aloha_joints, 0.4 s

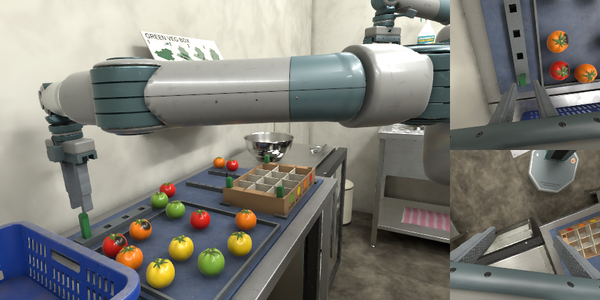R joints 124 49 -93 112 -61 102 -114, 491 -254 380, 0 0 -100, 0 100 0, 128. L joints 93 72 -95 60 -88 89 -71, 557 740 120, -1 -1 -100, -85 -52 1, 36. Torso joints 767. Base. Camera -189 709 405, 87 -43 -24, -46 -89 -5
[1.619, 1.260, -1.650, 1.045, -1.533, 1.554, -1.241, 0.28, 2.162, 0.851, -1.619, 1.950, -1.057, 1.787, -1.994, 1.00, 0.767, 0.000, 0.000, 0.000]

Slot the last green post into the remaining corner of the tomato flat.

[1.619, 1.251, -1.651, 1.023, -1.535, 1.546, -1.255, 0.28, 2.161, 0.851, -1.620, 1.950, -1.057, 1.787, -1.994, 1.00, 0.768, 0.000, 0.000, 0.000]
